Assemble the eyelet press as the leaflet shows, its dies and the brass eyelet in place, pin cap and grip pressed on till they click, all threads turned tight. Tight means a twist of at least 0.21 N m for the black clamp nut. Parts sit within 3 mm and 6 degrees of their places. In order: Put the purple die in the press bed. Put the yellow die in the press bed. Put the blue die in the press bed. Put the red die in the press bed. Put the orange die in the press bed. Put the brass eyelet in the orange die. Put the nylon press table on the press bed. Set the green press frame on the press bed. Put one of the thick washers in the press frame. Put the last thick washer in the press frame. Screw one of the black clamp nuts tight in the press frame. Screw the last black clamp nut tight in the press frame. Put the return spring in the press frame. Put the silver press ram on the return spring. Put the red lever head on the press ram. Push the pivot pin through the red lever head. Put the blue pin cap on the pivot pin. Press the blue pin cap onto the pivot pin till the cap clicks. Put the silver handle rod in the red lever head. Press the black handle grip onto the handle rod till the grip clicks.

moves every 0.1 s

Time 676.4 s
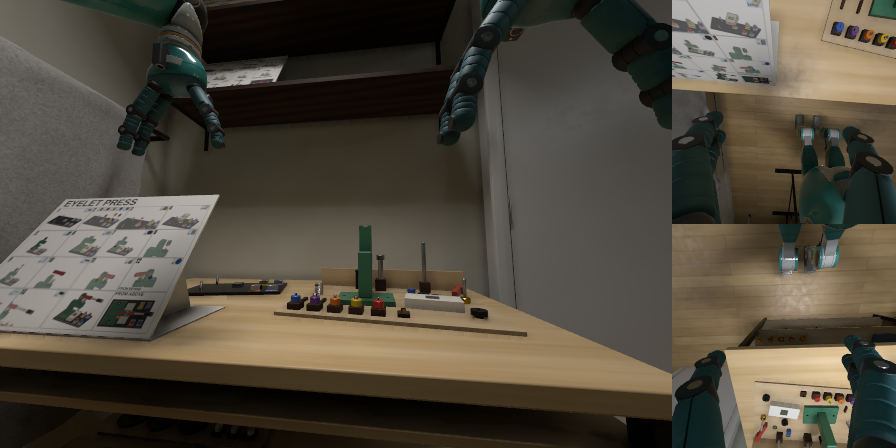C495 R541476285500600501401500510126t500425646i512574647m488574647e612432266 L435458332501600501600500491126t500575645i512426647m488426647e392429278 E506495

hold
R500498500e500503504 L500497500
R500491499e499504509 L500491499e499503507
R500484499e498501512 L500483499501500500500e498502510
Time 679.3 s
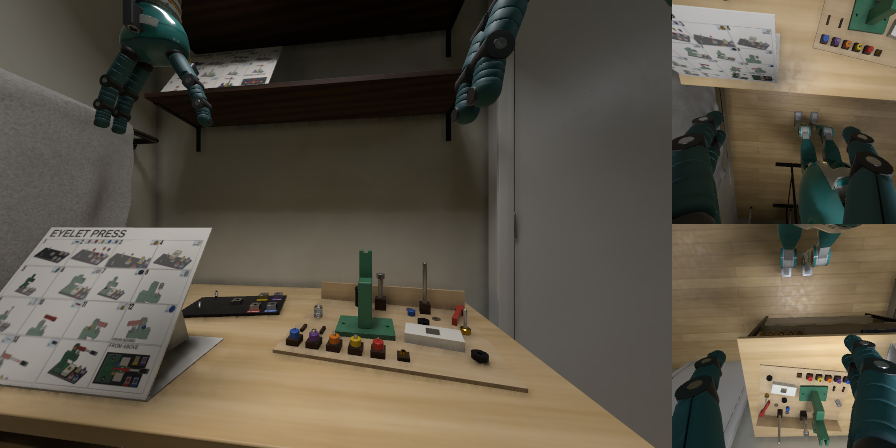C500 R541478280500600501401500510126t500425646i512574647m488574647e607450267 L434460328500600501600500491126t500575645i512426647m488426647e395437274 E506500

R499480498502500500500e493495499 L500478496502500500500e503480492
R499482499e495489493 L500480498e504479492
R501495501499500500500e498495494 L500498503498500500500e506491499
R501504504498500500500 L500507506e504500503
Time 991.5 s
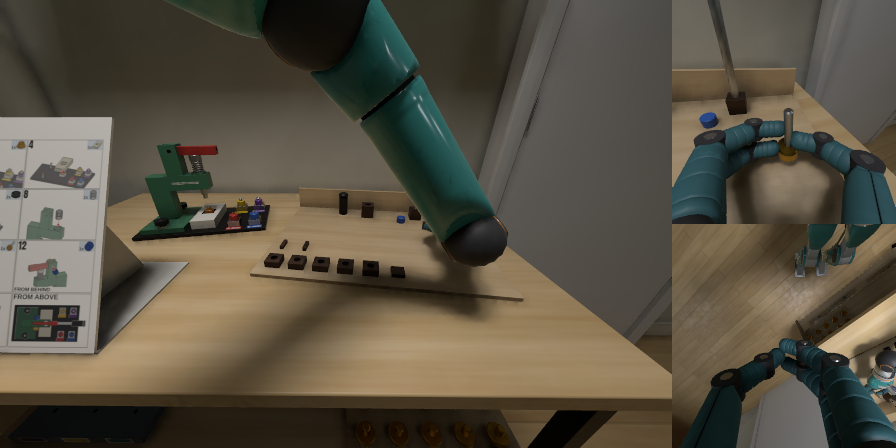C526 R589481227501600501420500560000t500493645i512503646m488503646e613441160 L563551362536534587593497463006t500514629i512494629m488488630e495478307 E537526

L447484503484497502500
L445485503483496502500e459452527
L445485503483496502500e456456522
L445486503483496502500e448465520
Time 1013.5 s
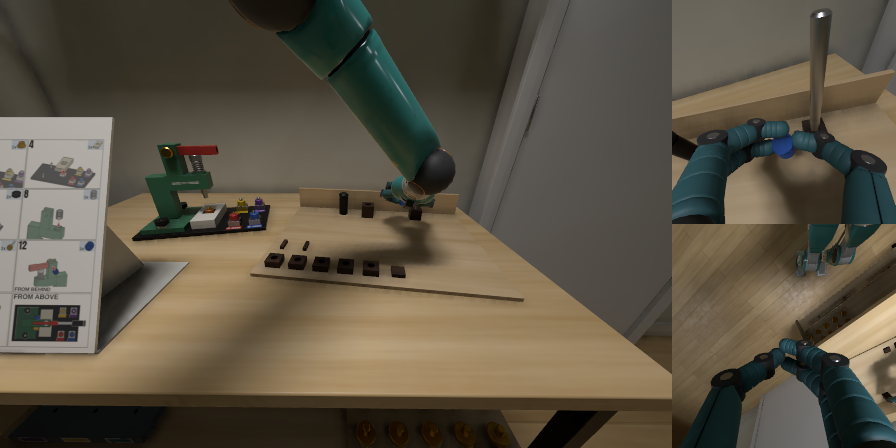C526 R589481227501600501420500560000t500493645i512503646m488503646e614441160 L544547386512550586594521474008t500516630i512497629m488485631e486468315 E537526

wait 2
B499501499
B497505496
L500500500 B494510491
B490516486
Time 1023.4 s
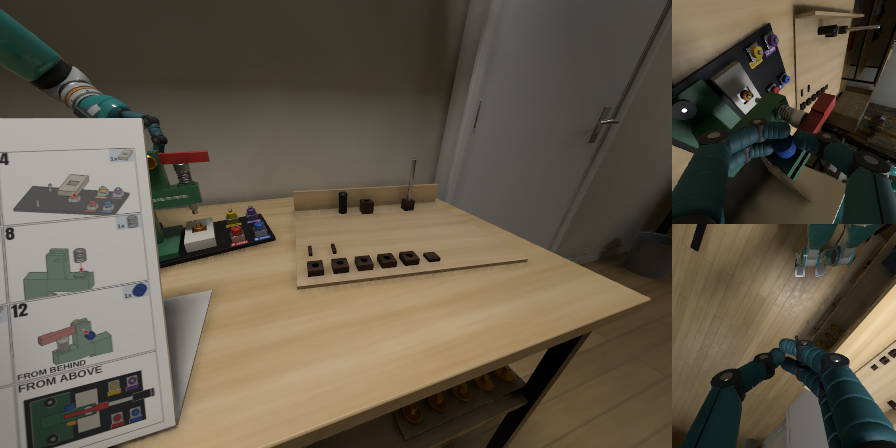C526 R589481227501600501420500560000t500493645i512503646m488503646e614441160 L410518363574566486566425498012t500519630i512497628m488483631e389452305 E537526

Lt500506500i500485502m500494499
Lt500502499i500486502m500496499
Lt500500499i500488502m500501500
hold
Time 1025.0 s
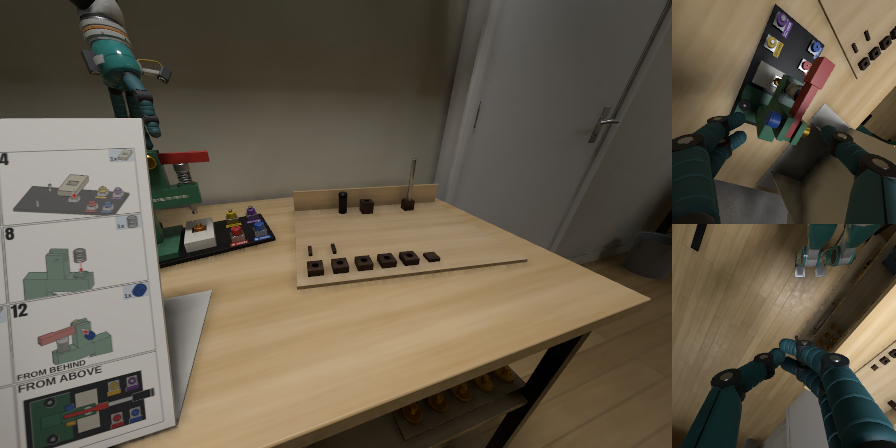C526 R589481227501600501420500560000t500493645i512503646m488503646e614441160 L410506361516597482577476440083t500550646i512450647m488450647e385443298 E537526

L513495495503525522500
L513497495500524521500t500501500
L511499495499521519500
L508502496498517516500e514497511
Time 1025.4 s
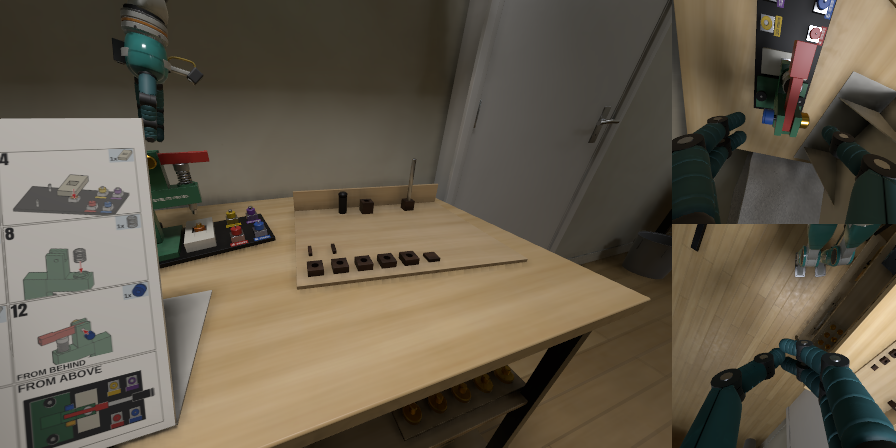C526 R589481227501600501420500560000t500493645i512503646m488503646e614441160 L414505359481597483557497418084t500551645i512450647m488450647e390443303 E537526

L504505496498513512500
L502507497498508507500
L499510496
L498506498499501501500
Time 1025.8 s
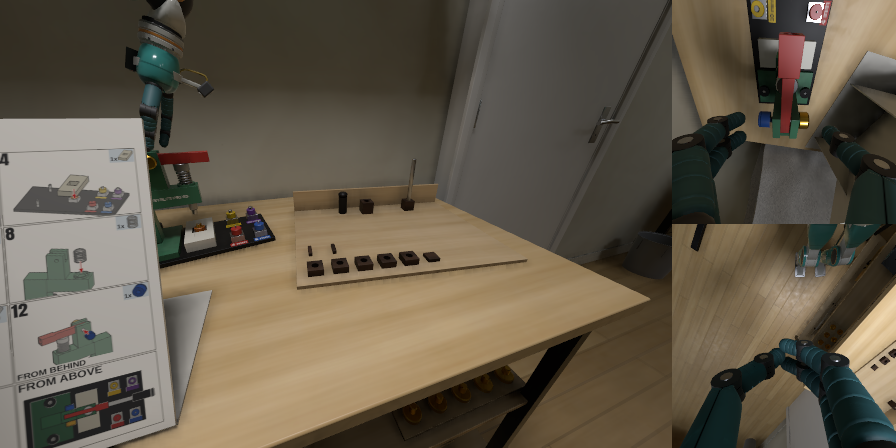C526 R589481227501600501420500560000t500493645i512503646m488503646e614441160 L415508357470594483548500412084t500551646i512450647m488450647e393442305 E537526

hold
L500500500
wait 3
L499504500t500497500i500501500m500501500
L498508499t500492500i500506500m500506500
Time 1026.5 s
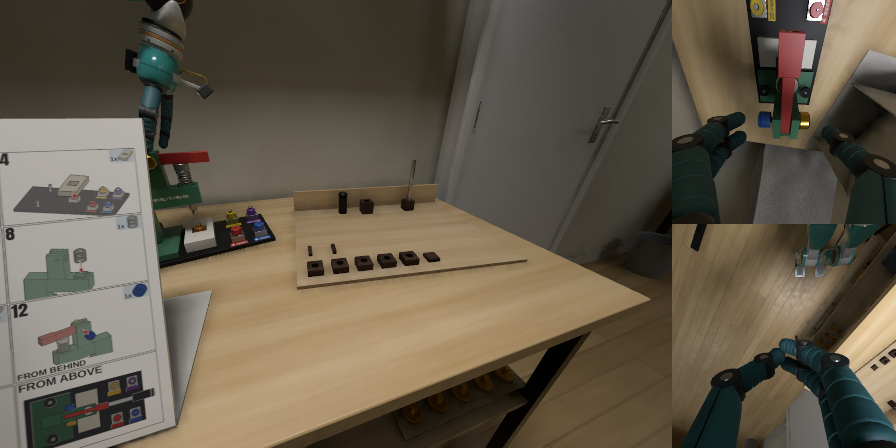C526 R589481227501600501420500560000t500493645i512503646m488503646e614441160 L414509357470594483548500412084t500551646i512450647m488450647e392442305 E537526

L496514498501500500500t500497500i500502500m500502500
L494517497t500491500i500507500m500507500
L495515498t500503500i500499500m500499500
L497510499
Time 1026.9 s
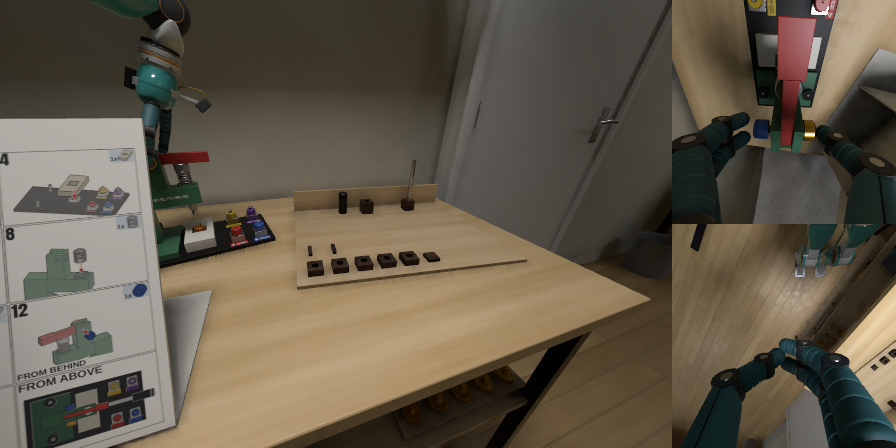C526 R589481227501600501420500560000t500493645i512503646m488503646e614441160 L413515357470594484548500412072t500544646i512455647m488455647e391443304 E537526

L499505499
hold
hold
Lt500496499i500504499m500504499
Lt500490492i500512489m500512489
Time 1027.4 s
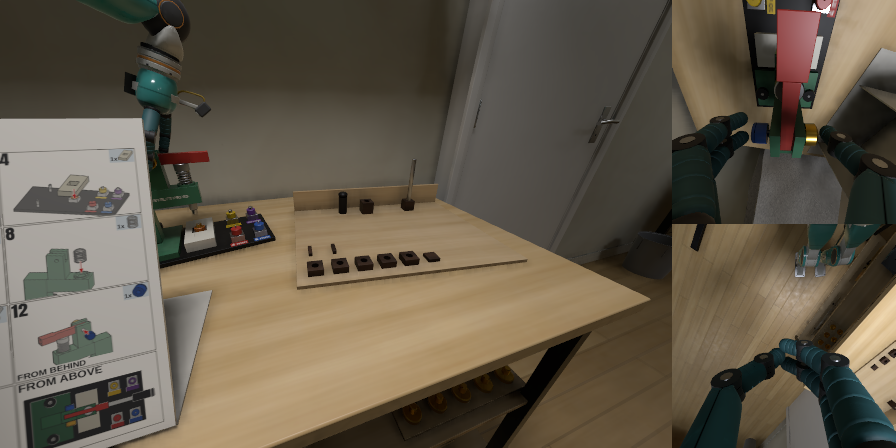C526 R589481227501600501420500560000t500493645i512503646m488503646e614441160 L412517356470594484548500412078t500548645i512453647m488453647e391443304 E537526

Lt500488488i500512488m500512488
Lt500493492i500505493m500505493
Lt500498499i500499501m500499501
Lt500494504i500503503m500504503
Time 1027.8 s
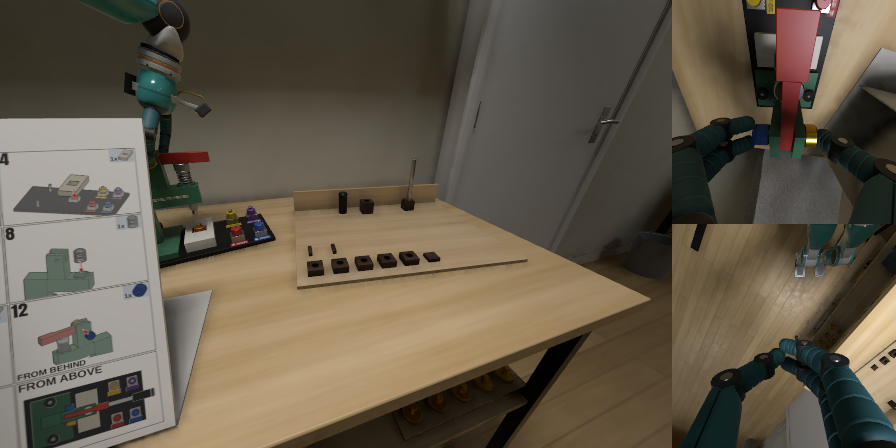C526 R589481227501600501420500560000t500493645i512503646m488503646e614441160 L412517356470594484548500412062t500541637i512462638m488462638e391444304 E537526

Lt500484501i500511500m500511500
L500500501500499500500t500475495i500518497m500518497
Lt500473492i500518496m500519496
Lt500473489i500517494m500518494
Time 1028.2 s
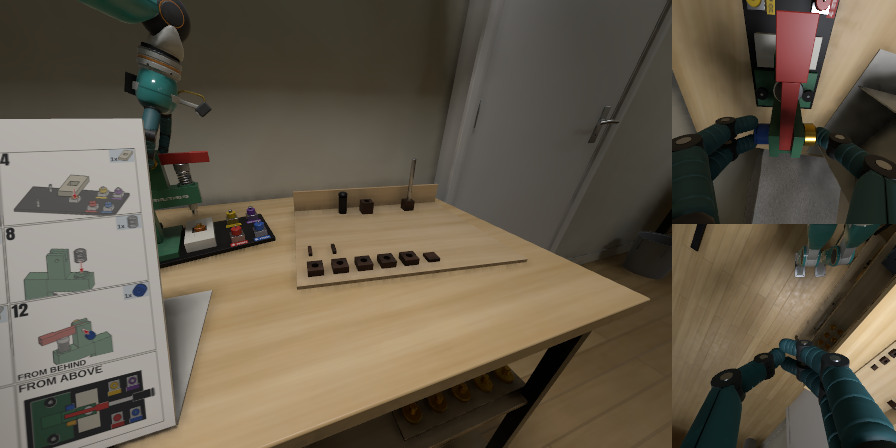C526 R589481227501600501420500560000t500493645i512503646m488503646e614441160 L412516356470594484549500413056t500539641i512466639m488465639e391444305 E537526

hold
Li500515495
Lt500474490
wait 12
Lt500474490
hold
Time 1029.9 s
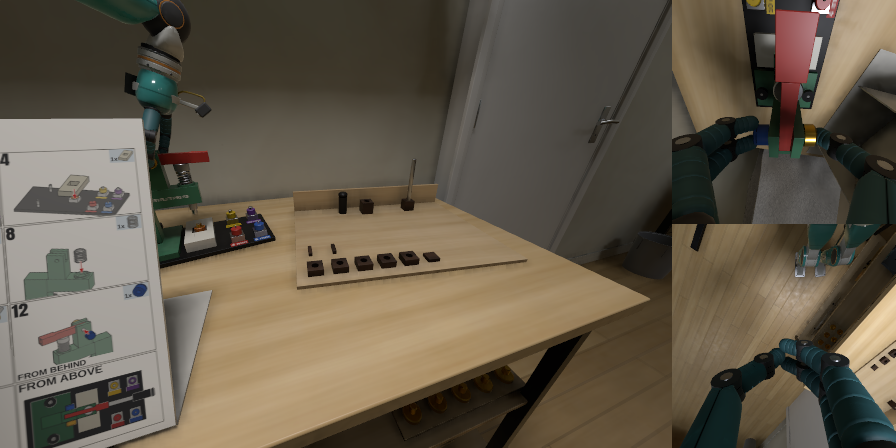C526 R589481227501600501420500560000t500493645i512503646m488503646e614441160 L412517356470594484549500413056t500538639i512466639m488465639e391444305 E537526

Lm500517496
hold
hold
Li500515496
hold
hold
hold
hold
hold
hold
Li500514497
hold
hold
hold
hold
hold
hold
hold
hold
hold
hold
Lt500474489
hold
hold
Lm500517496
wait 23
Lt500473489
hold
hold
hold
hold
hold
hold
Li500514497
hold
hold
hold
hold
hold
L500500500500500500500
hold
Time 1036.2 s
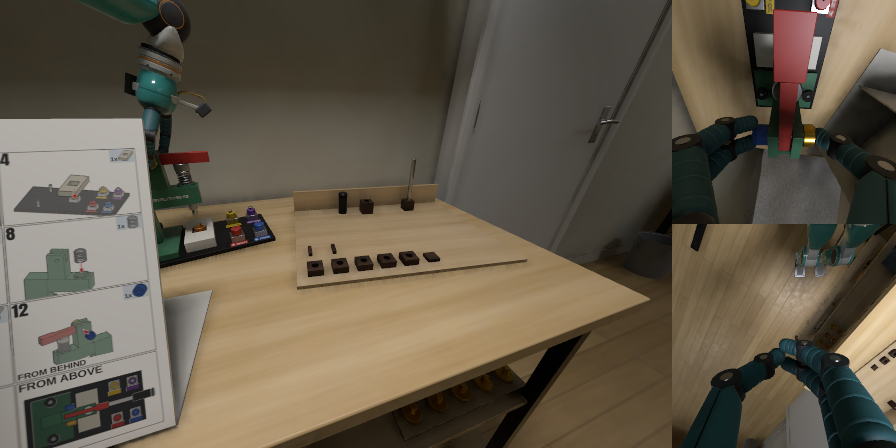C526 R589481227501600501420500560000t500493645i512503646m488503646e614441160 L412517356470594484548500412056t500537639i512465639m488464639e391444304 E537526

Lt500474489i500515497m500517496
hold
L500500500
hold
Lm500518496
hold
Lt500477491i500515497m500517497
Lt500489497i500507499m500508499
Lt500500501i500500501m500500501
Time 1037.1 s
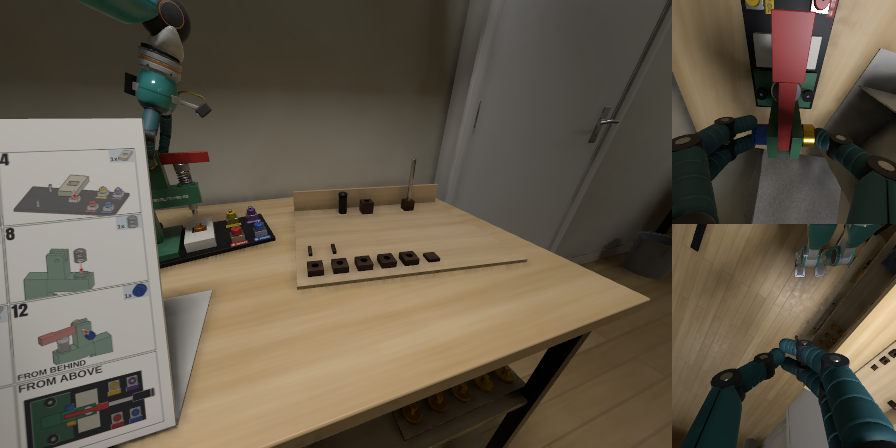C526 R589481227501600501420500560000t500493645i512503646m488503646e614441160 L413517356470594484548501412057t500538638i512464640m488463639e391444304 E537526

Lt500501503i500499503m500499503
Lt500500502i500499503m500499503
hold
Li500500501m500500501
L500499501t500506506i500494505m500494505
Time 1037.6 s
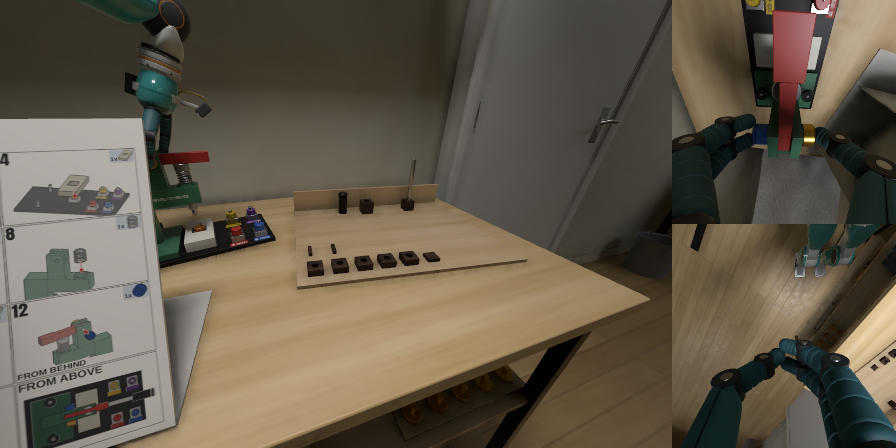C526 R589481227501600501420500560000t500493645i512503646m488503646e614441160 L413517356470594484548500413061t500539641i512462643m488461642e391443304 E537526

L500498502t500508505i500491505
L501494503t500508504m500495503
L503489502t500503501i500497501m500498501
L506481503m500499500
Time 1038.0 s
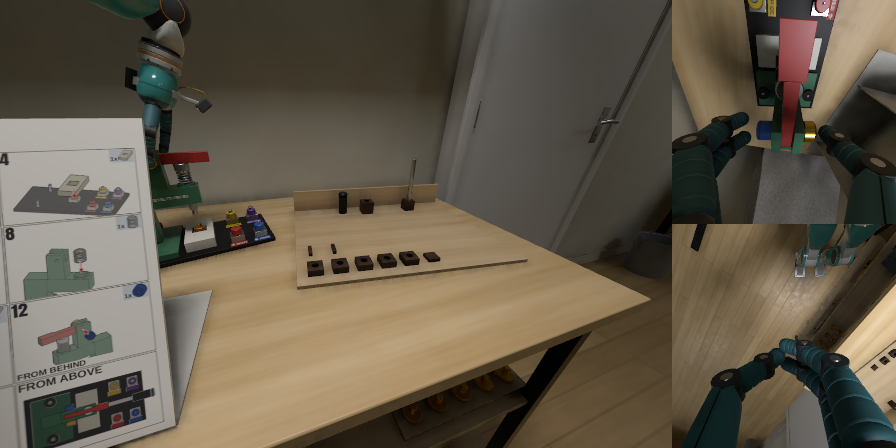C526 R589481227501600501420500560000t500493645i512503646m488503646e614441160 L413514357470594484548500413076t500548646i512453647m488455647e392443305 E537526

L508475504t500499499i500501499
L508478504
L505485503
L502492502
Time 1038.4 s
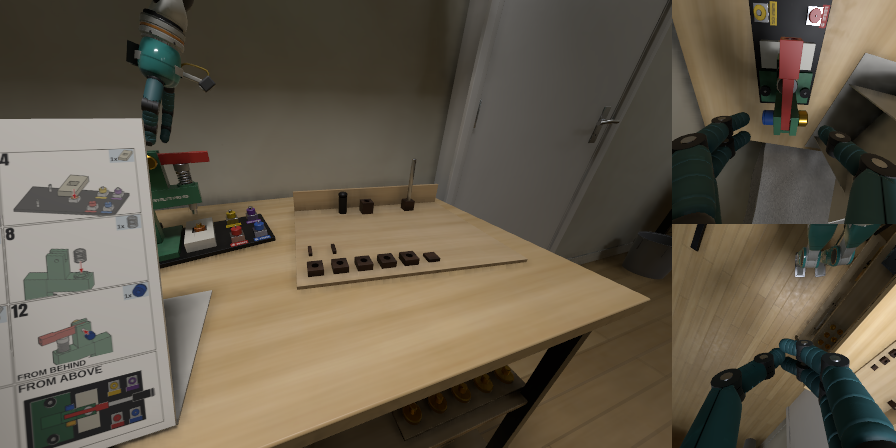C526 R589481227501600501420500560000t500493645i512503646m488503646e614441160 L416505358470594484549500413075t500547645i512455647m488454647e393442305 E537526

hold
hold
hold
B504497500
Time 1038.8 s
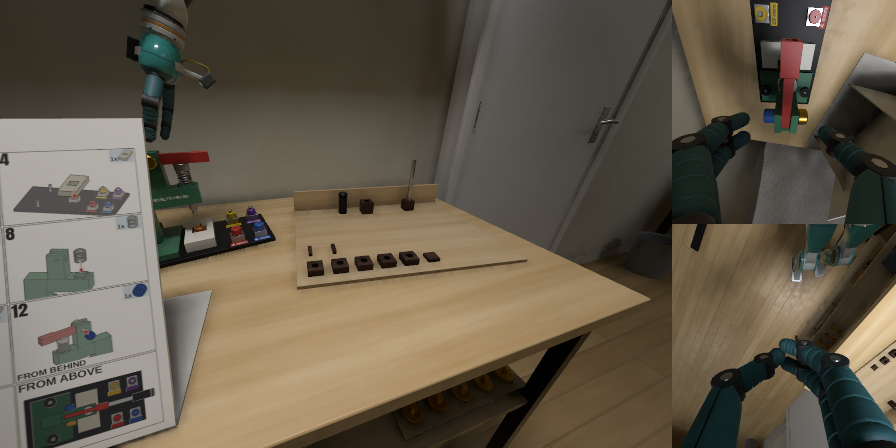C526 R589481227501600501420500560000t500493645i512503646m488503646e614441160 L416504358470594484549500413075t500547645i512455647m488454647e393442306 E537526

B512491499
B522483499
B532475499
B538470498
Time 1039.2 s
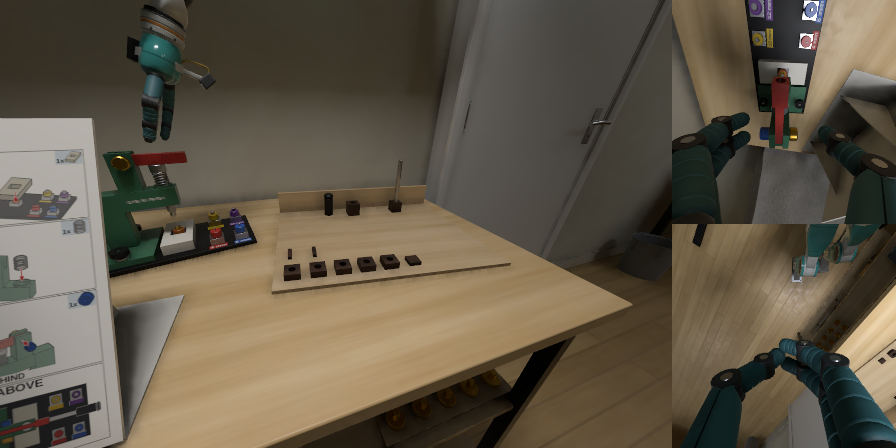C526 R589481227501600501420500560000t500493645i512503646m488503646e611441159 L416505358470594484549500413075t500547645i512455647m488454647e391442305 E537526

B540469498
B538471498
B533475498
B524481499
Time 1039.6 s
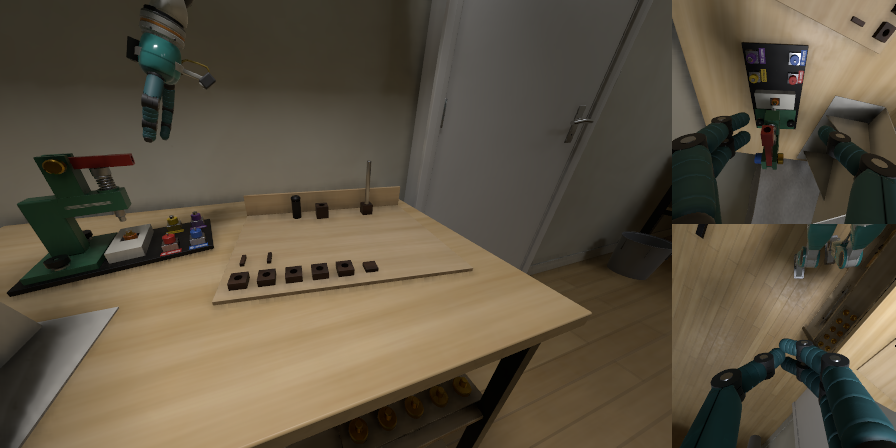C526 R589481227500600501420500560000t500493645i512503646m488503646e611441159 L416504358470594484549500413075t500547645i512455647m488454647e391442305 E537526

B514489499
hold
hold
hold
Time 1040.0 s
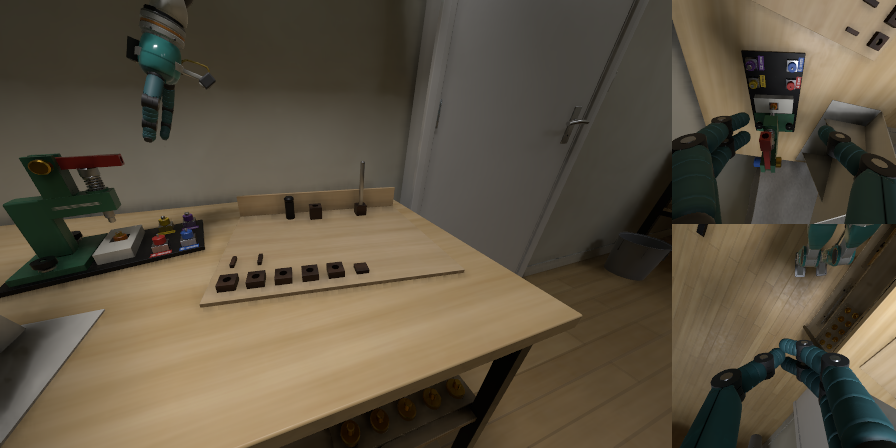C526 R589481227501600501420500560000t500493645i512503646m488503646e614441160 L416505358470594484549500413075t500547645i512455647m488454647e394442306 E537526

hold
hold
hold
hold
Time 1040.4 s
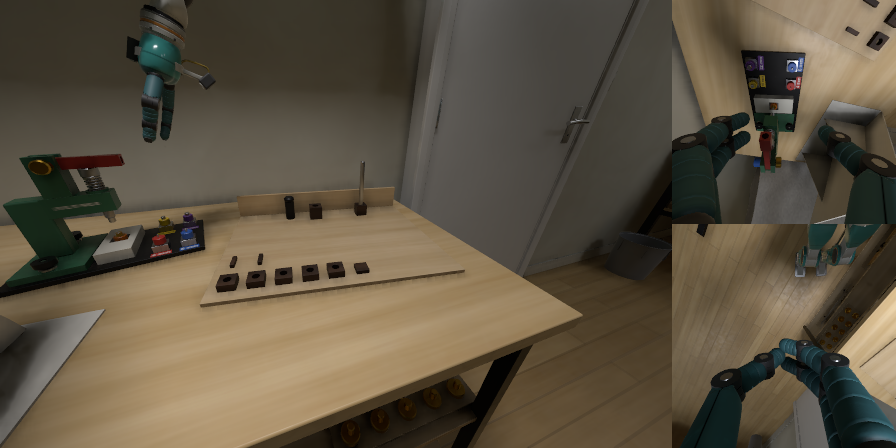C526 R589481227501600501420500560000t500493645i512503646m488503646e613441160 L416504358470594484549500413075t500547645i512455647m488454647e393442306 E537526

hold
hold
hold
L510502502505497501500t500495496i500507493m500506494
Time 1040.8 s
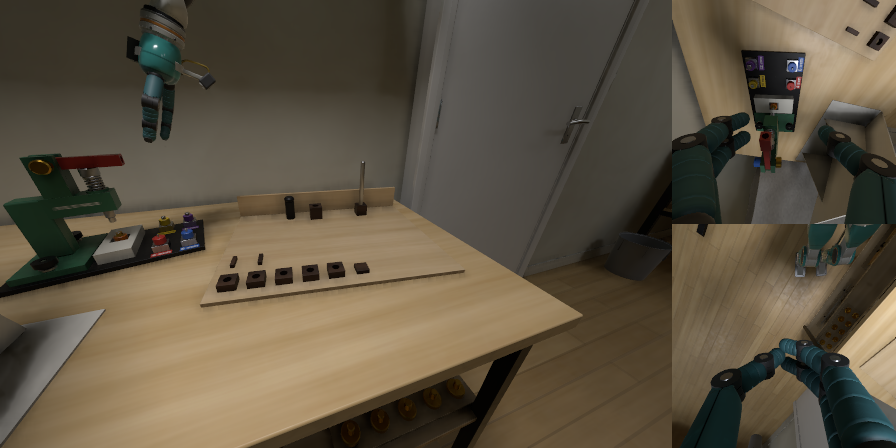C526 R589481227501600501420500560000t500493645i512503646m488503646e614441160 L416505359470594484549501413075t500547645i512455646m488455647e393442306 E537526

L521505505511494502500t500490491i500512486m500512486
L536509509518491502500t500487485i500512485m500513485
L548512513524487502500t500488488i500511490m500511489
L555513514528485501500t500492492i500510496m500510495
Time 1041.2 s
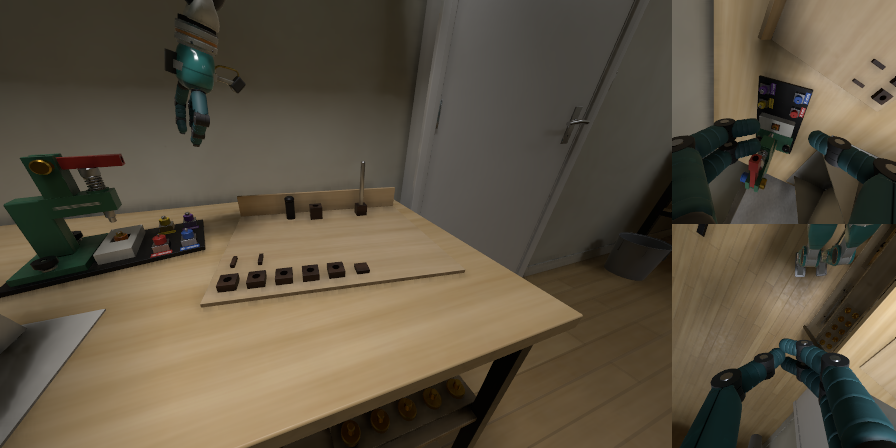C526 R589481227501600501420500560000t500493645i512503646m488503646e614441160 L433509364467594507562527426044t500532631i512470631m488470631e397442309 E537526

L557514514529485499500i500505499m500508499
L556514514529485497500t500498499i500505500
L556514514530486495500t500496500e534503519
L556514515530487492500t500504503i500502499m500502499
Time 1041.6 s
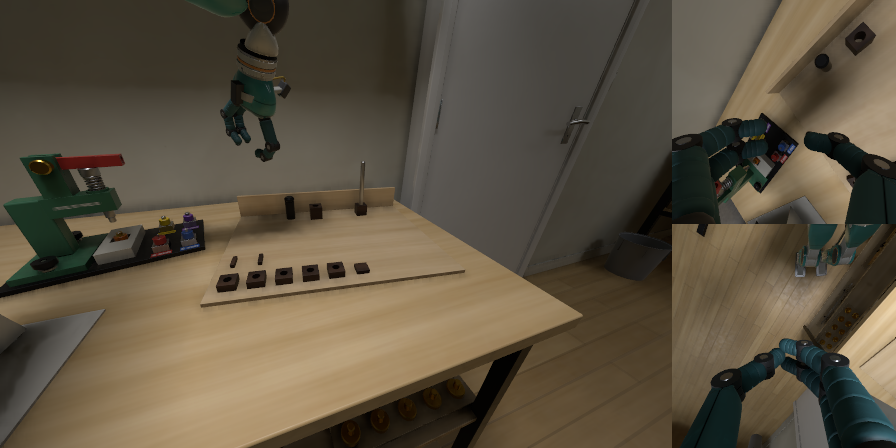C526 R589481227501600501420500560000t500493645i512503646m488503646e614441160 L458514371467585540576549458034t500527629i512476631m488477631e410444317 E537526

L556514515529488491500t500496501i500501500m500501500
L555516514529488489500i500501500
L556516514529489487500t500495499
L555515515529491486500
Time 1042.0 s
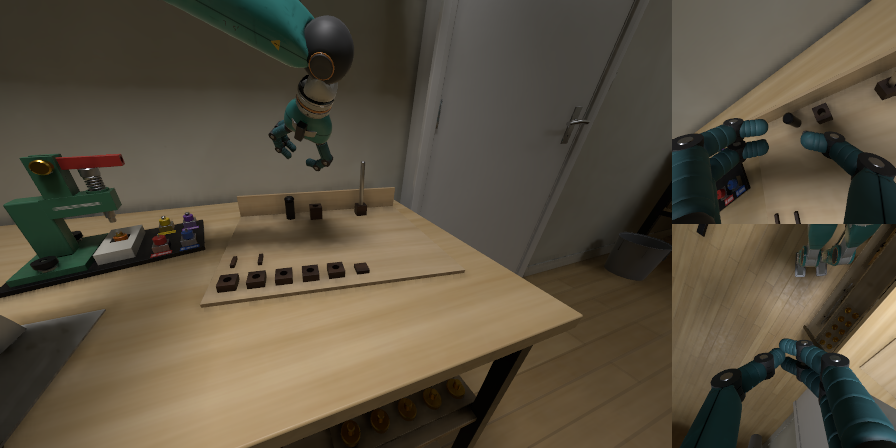C526 R589481227501600501420500560000t500493645i512503646m488503646e614441160 L482520378470567568589546493031t500525630i512477631m488477631e430450325 E537526

L555515515528492485500
L555515515528494483500e553529504
L554515515528495483500
L550514515526497483500
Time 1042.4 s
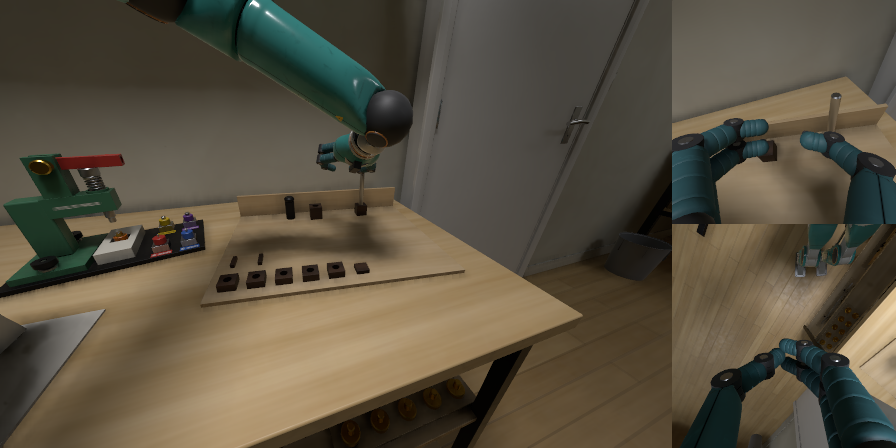C526 R589481227501600501420500560000t500493645i512503646m488503646e614441160 L506526385477542588596521516030t500525630i512477631m488477631e453463327 E537526

L545515514522498484500e546532490
L533516513517499487500e539523489
L521517513512500491500e530517489
L509514511e518511493
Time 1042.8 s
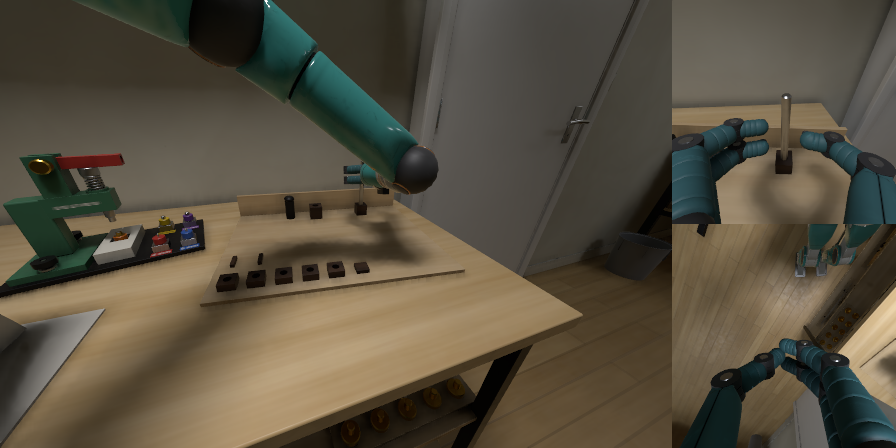C526 R589481227501600501420500560000t500493645i512503646m488503646e614441160 L519533391481525595598501519030t500525630i512477631m488477631e470474322 E537526

L502508507502500499500e509504496
L499505503e503501498
hold
hold
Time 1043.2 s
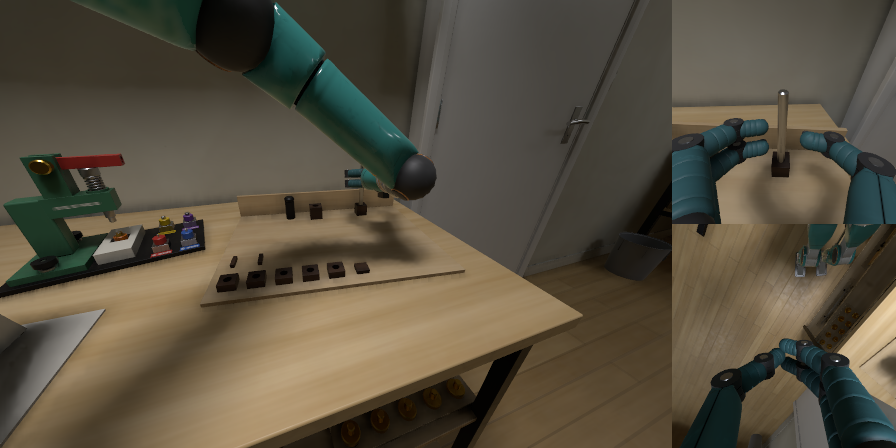C526 R589481227501600501420500560000t500493645i512503646m488503646e614441160 L520534392481524595598500519030t500525630i512477631m488477631e473476321 E537526

hold
hold
hold
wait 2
L498501505500500499500
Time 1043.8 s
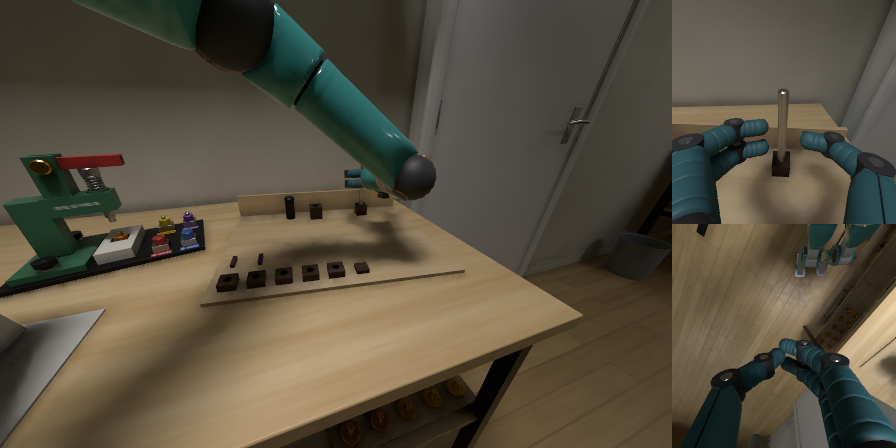C526 R589481227501600501420500560000t500493645i512503646m488503646e614441160 L519534392481524595598500519030t500525630i512477631m488477631e473476321 E537526

L497503510e501499500
L496505515500501499500e504498499
L496505517
L496503515500500499500
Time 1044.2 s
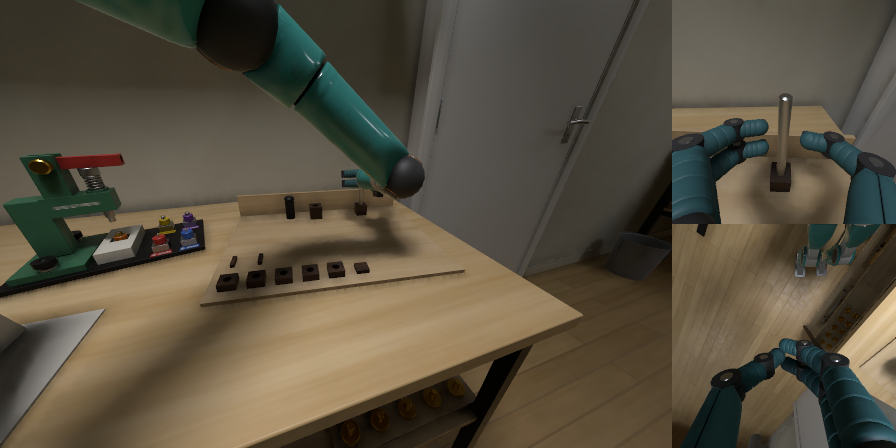C526 R589481227501600501420500560000t500493645i512503646m488503646e614441160 L518536399482524595598499519030t500525630i512477631m488477631e473476321 E537526

L498503510
L499501505
hold
hold
Lt500497500i500504500m500505500
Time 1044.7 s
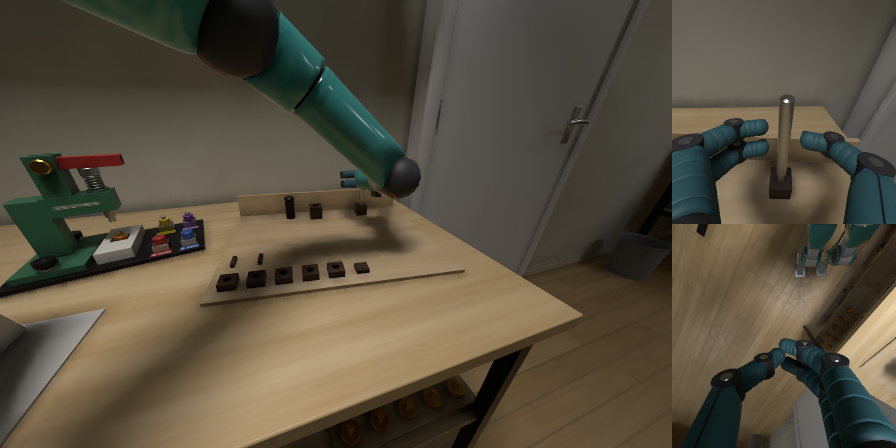C526 R589481227501600501420500560000t500493645i512503646m488503646e614441160 L517537400482525595598499519030t500525630i512477631m488477631e473477321 E537526

Lt500496500i500505500
Li500505500m500505500
Lt500496500i500505500m500505500
Li500505500m500505500
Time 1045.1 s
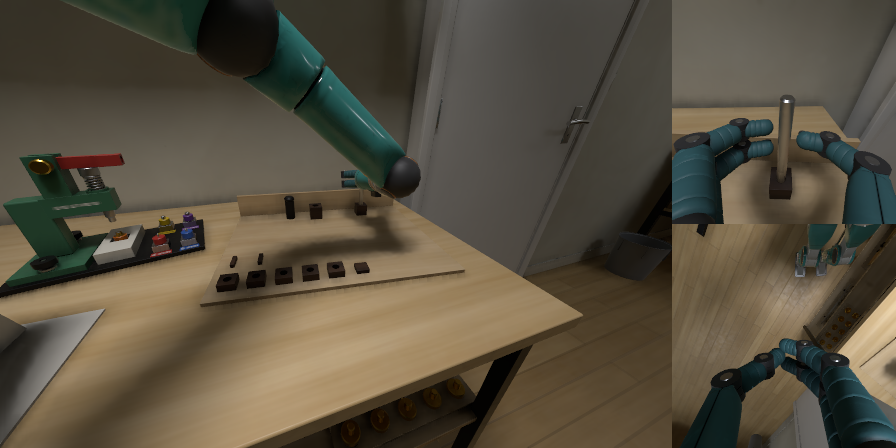C526 R589481227501600501420500560000t500493645i512503646m488503646e614441160 L517536400482525595598499519021t500521630i512482631m488483631e473477321 E537526

Lt500497500i500505500m500505500
Lt500496500i500505500m500505500
Lt500496500i500505500m500505500
Lt500495500i500505500m500505500
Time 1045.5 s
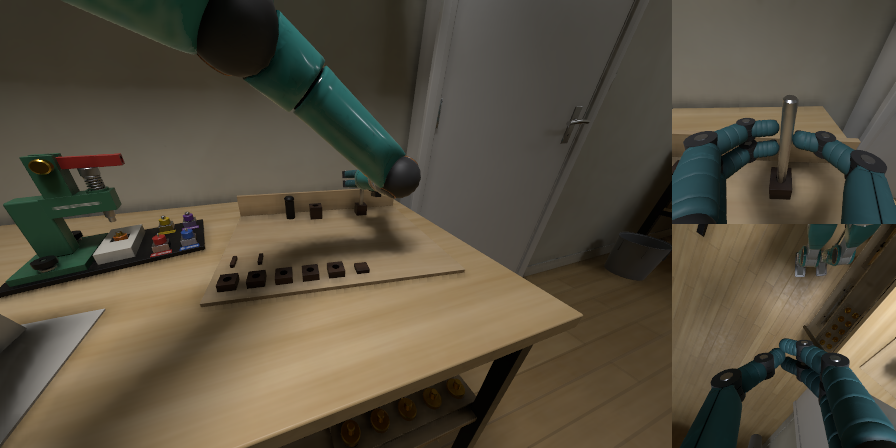C526 R589481227501600501420500560000t500493645i512503646m488503646e614441160 L517536400482525595598499519011t500516630i512488631m488489631e473477321 E537526

Lt500498500i500505500m500501500
Lt500501499i500505500m500500499
Lt500494495i500505497m500506496
Lt500487491i500508493m500511493
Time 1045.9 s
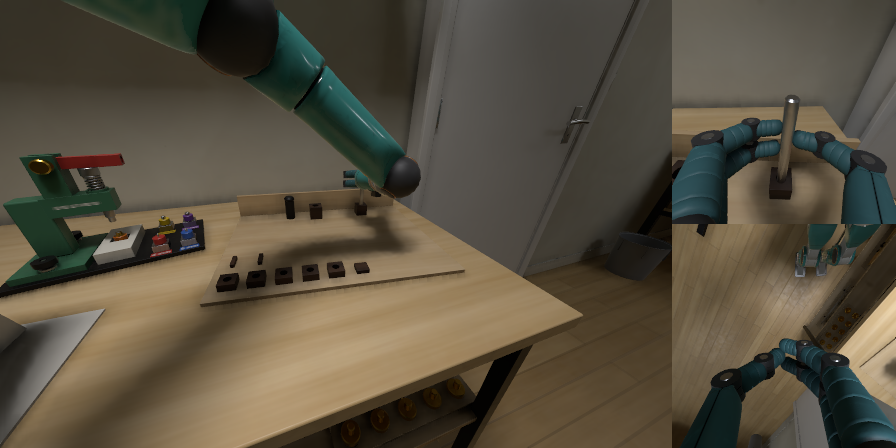C526 R589481227501600501420500560000t500493645i512503646m488503646e614441160 L517536400482525595598499519008t500516630i512492631m488490631e473477321 E537526

Lt500482488i500512491m500514492
Lt500484490
Lm500514493
hold
Lt500485491
hold
L500498500
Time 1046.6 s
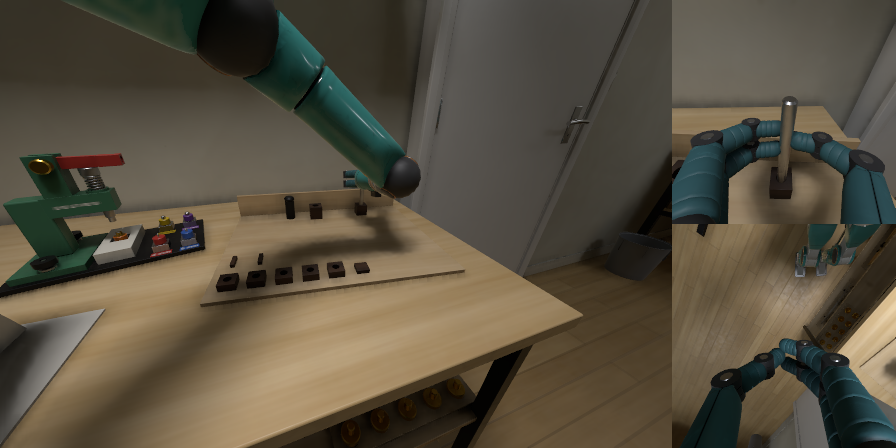C526 R589481227501600501420500560000t500493645i512503646m488503646e614441160 L517537400482525595598499519005t500513628i512492630m488491630e473477321 E537526

L500493500
L499484500500500500500
L499473500
L497464500498500501500
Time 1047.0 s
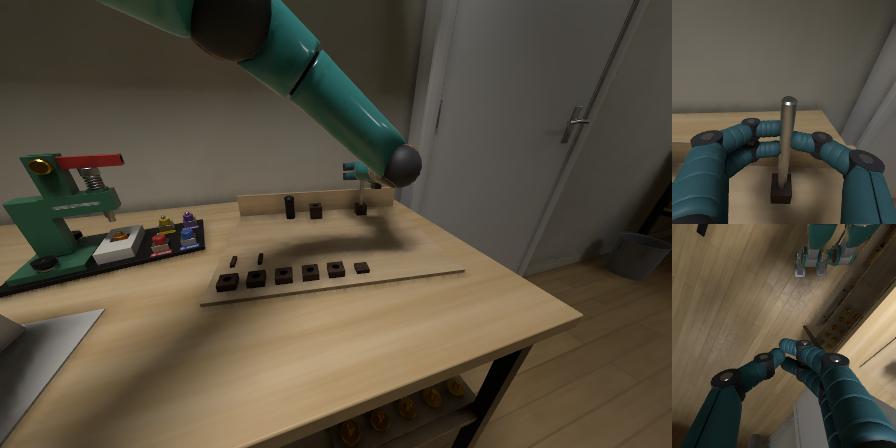C526 R589481227501600501420500560000t500493645i512503646m488503646e614441160 L517530400483525595598499518005t500513628i512492630m488491630e471472322 E537526

L484465496491501505500
L468472491482502510500
L455483487475504514500
L448491485470507516500
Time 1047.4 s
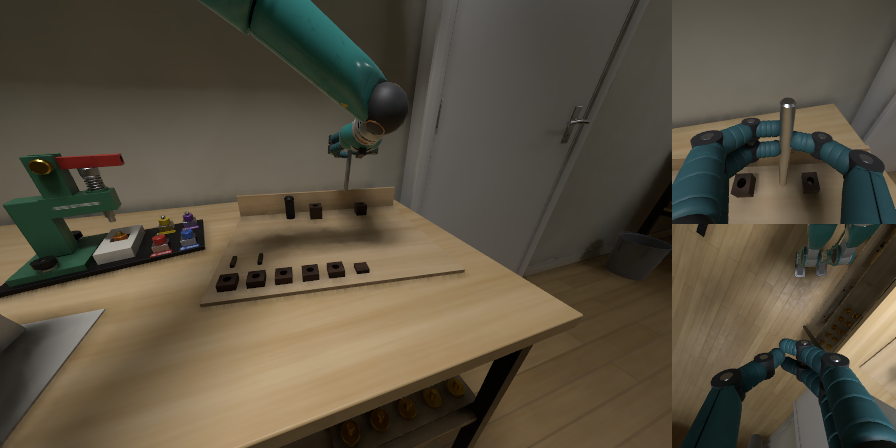C526 R589481227501600501420500560000t500493645i512503646m488503646e614441160 L505518397481544588598515513005t500513628i512492630m488491630e456454326 E537526

L444495484468509516500
L444495484467511514500
L445495485467512512500t500487493m500515491e449476489
L445495485467514510500
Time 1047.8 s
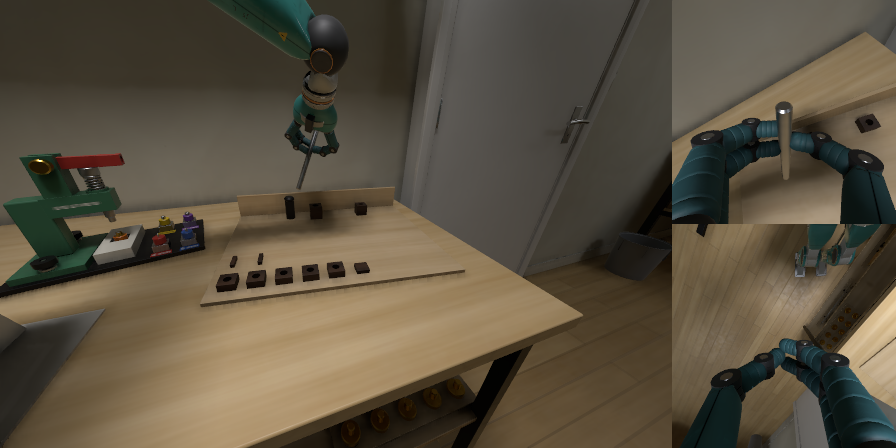C526 R589481227501600501420500560000t500493645i512503646m488503646e614441160 L481517389481575563592536486004t500513628i512492630m488491630e432442323 E537526

L445495485467516508500
L445496485468517507500
L445496486468518504500
L445497486468519502500
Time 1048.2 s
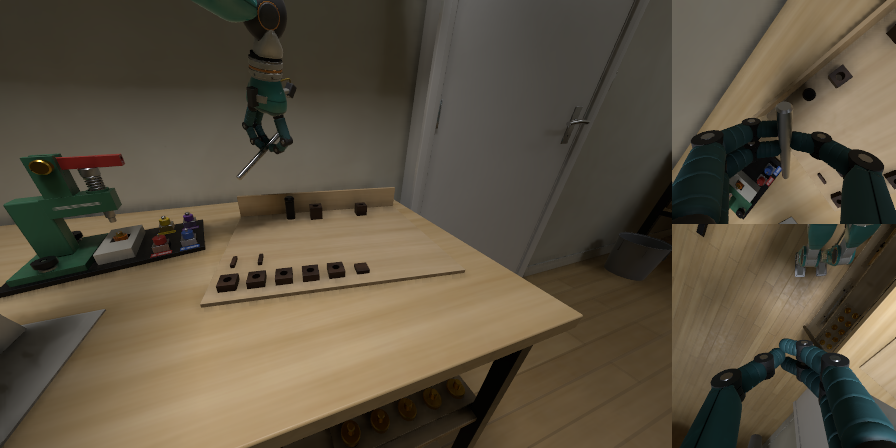C526 R589481227501600501420500560000t500493645i512503646m488503646e614441160 L458516382483595526580529448004t500513628i512492630m488491630e415440318 E537526

L445497486468519499500
L445496485469519497500
L449497486472519495500
L454499488475517494500
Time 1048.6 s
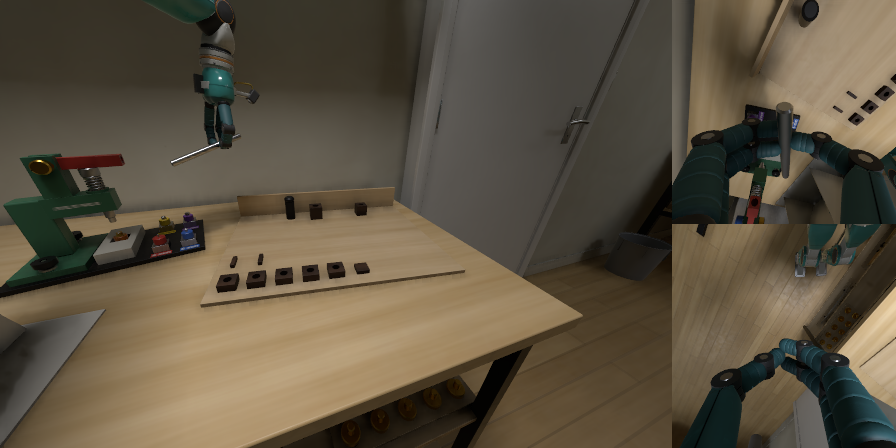C526 R589481227501600501420500560000t500493645i512503646m488503646e614441160 L435514375490599487562496421004t500513628i512492630m488491630e409444316 E537526

L464504491480513494500
L475510494486509496500
L487512496492505498500
L495510498
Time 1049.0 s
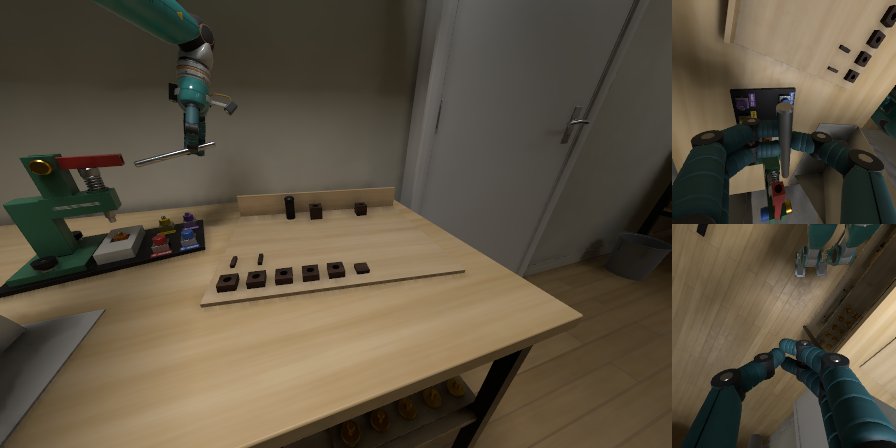C526 R589481227501600501420500560000t500493645i512503646m488503646e614441160 L423518371493594466549474417004t500513628i512492630m488491630e411449319 E537526

L499506500499501501500t500487493i500512492m500515489
hold
hold
hold
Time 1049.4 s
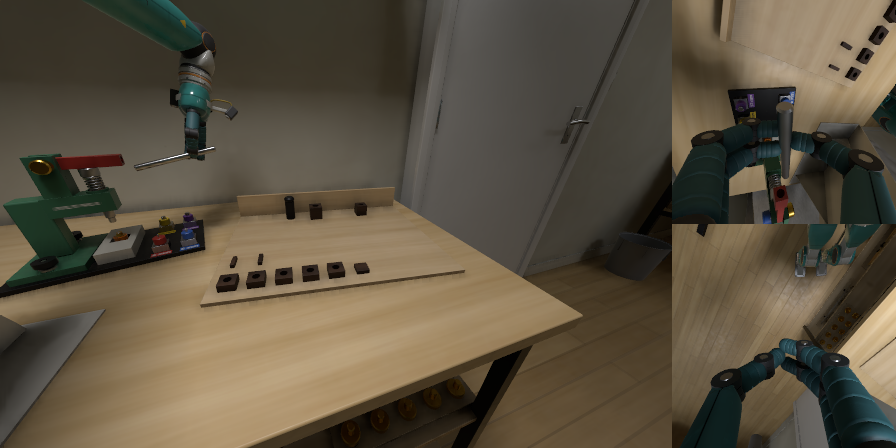C526 R589481227501600501420500560000t500493645i512503646m488503646e614441160 L423520371492594466548473417004t500513628i512492630m488491630e412450319 E537526

hold
L500499500500501501500
L500500500499502503500
L500501499497504506500
L499501499495505507500
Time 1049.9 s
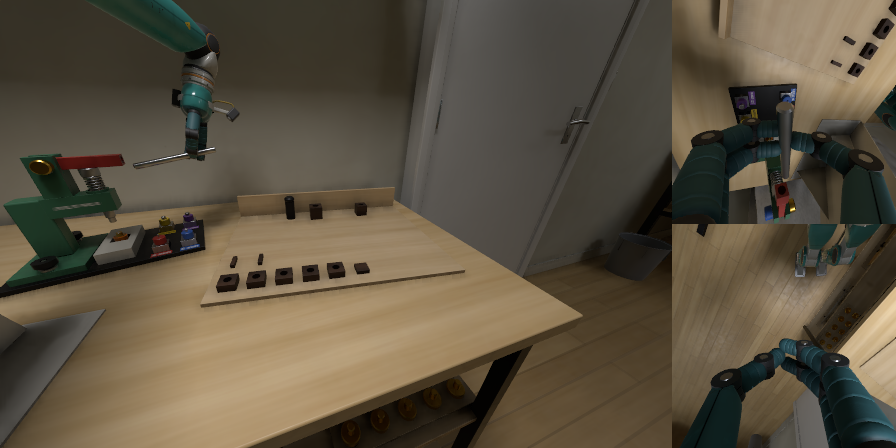C526 R589481227501600501420500560000t500493645i512503646m488503646e614441160 L423520371487592464547474416004t500513628i512492630m488491630e414451320 E537526

L498501499495506508500
L498501498495506508500
L497500498497504507500
L497500498498503504500
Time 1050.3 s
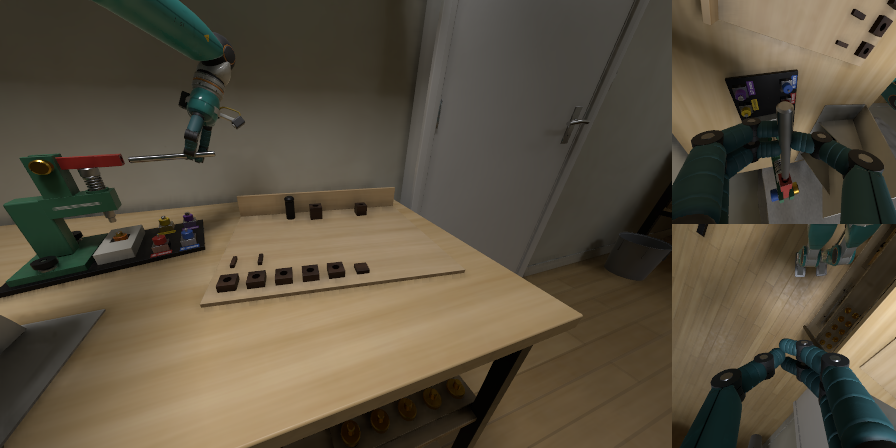C526 R589481227501600501420500560000t500493645i512503646m488503646e614441160 L421520370474588460543473414004t500513628i512492630m488491630e420452323 E537526

L497500498
hold
hold
hold
Lt500487494
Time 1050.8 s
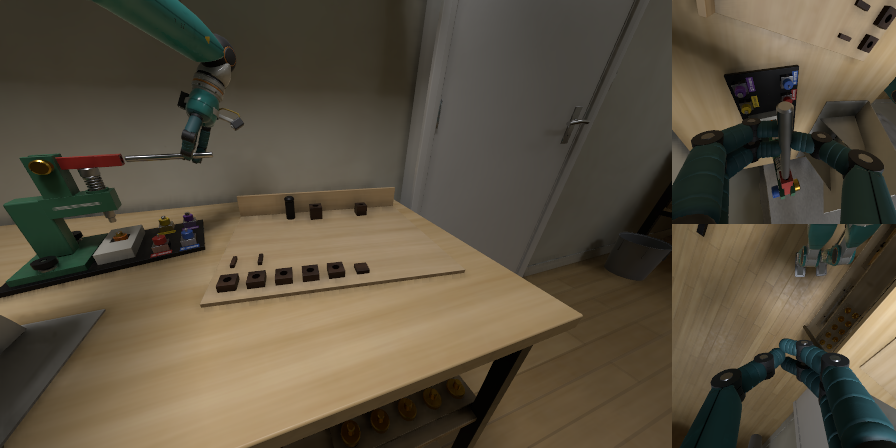C526 R589481227501600501420500560000t500493645i512503646m488503646e614441160 L421520369473587459542473413004t500513628i512492630m488491630e419452323 E537526

hold
hold
hold
L499499499500499500500
